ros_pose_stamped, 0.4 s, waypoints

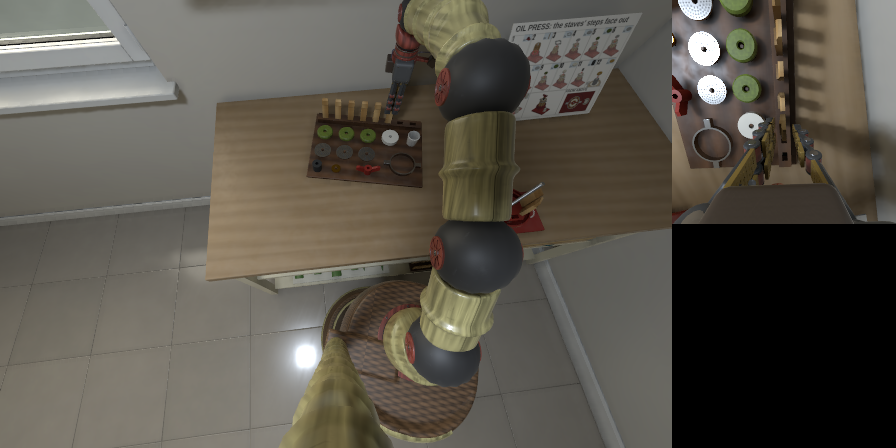R 752 179 108, 0 0 -100, 99 12 0, 28. Base. Camera 35 207 778, 35 8 -93, 23 -97 0
pose: {position: {x: 0.7517, y: 0.1789, z: 0.1075}, orientation: {x: 0.662, y: 0.749, z: 0.002, w: 0.000}}
gripper: {position: 0.0280}
base: {forward: 0.0000, left: 0.0000, turn_left: 0.000}

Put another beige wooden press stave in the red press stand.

pose: {position: {x: 0.7520, y: 0.1795, z: 0.1079}, orientation: {x: 0.662, y: 0.749, z: 0.001, w: 0.001}}
gripper: {position: 0.0000}
base: {forward: 0.0000, left: 0.0001, turn_left: 0.000}
